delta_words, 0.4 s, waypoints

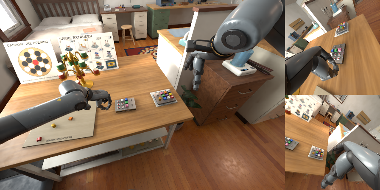R 183 263 351, 0 100 0, 7 0 100, 96, tips 17 -13 122, 29 106 123, 6 107 125, -18 107 121. L -206 523 417, 3 100 2, -66 3 -75, 4, tips 17 -31 123, 25 -59 125, 6 -44 72, -13 -40 65. Camera 1405, 0 72 69, 100 0 0

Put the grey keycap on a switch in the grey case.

R down 1 tipaway 0 L right 40 down 5 away 30 cw 16 close 4t500497500i499503500m500500501r500500501
